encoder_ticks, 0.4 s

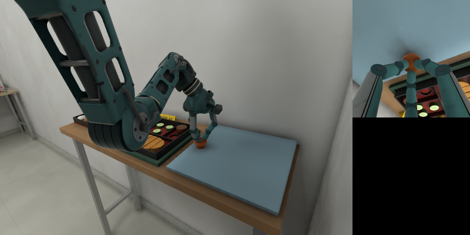R joints -16 6 106 -37 -94 -119, 437 32 50, 1 0 -100, -59 80 -1, 14, tips 0 -15 153, 13 8 153, -14 8 153. Torso joints 778. Base. Camera -25 -260 345, 71 60 -38, 61 -78 -9
1868,2117,3257,1623,977,689,14,0,-15,153,13,8,153,-14,8,153,778,0,0,2048

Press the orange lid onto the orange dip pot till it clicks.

1867,2119,3279,1623,952,672,14,0,-16,153,13,8,153,-13,8,152,778,0,0,2048
